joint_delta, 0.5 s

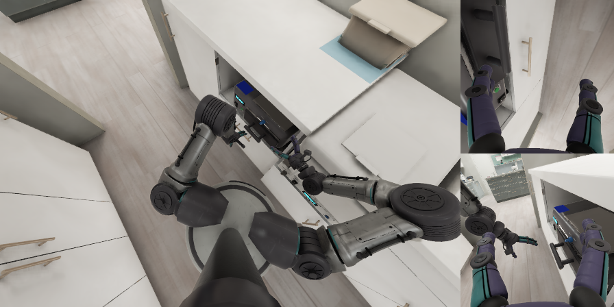R joints 132 40 15 139 -60 55 73, 327 -73 315, 64 77 -7, 76 -64 -11, 83, tips 0 -50 96, 8 49 97, -8 49 97. L joints 121 -10 4 110 -21 15 3, 372 112 126, 40 -14 -91, -78 47 -42, 83, tips 0 50 96, 8 -49 97, -8 -49 97. Torso joints 179. Camera 32 20 828, 34 13 -93, 37 -93 0

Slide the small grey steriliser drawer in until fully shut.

done
